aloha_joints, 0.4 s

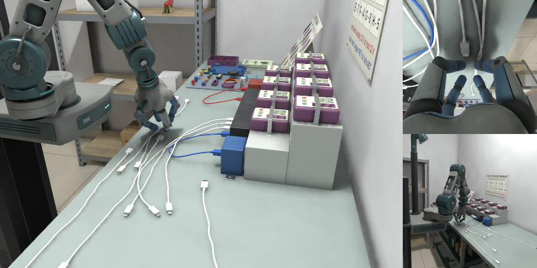R joints 65 -96 20 138 -21 8 -97, 346 121 839, 1 42 -91, -70 65 29, 30, tips 0 -25 158, 26 0 158, 0 24 158, -24 0 158. Torso joints 575. Base. Camera 743 -795 1276, -26 86 -44, 96 28 -1
[1.133, -1.683, 0.343, 2.401, -0.366, 0.135, -1.693, 0.19, 0.000, -0.025, 0.158, 0.026, 0.000, 0.158, 0.000, 0.024, 0.158, -0.024, 0.000, 0.158, 0.575, 0.000, 0.000, 0.000]

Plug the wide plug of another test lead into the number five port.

[1.197, -1.605, 0.229, 2.409, -0.413, 0.283, -1.772, 0.18, 0.000, -0.024, 0.158, 0.025, 0.000, 0.158, 0.000, 0.024, 0.158, -0.024, 0.000, 0.158, 0.575, 0.000, 0.000, -0.001]
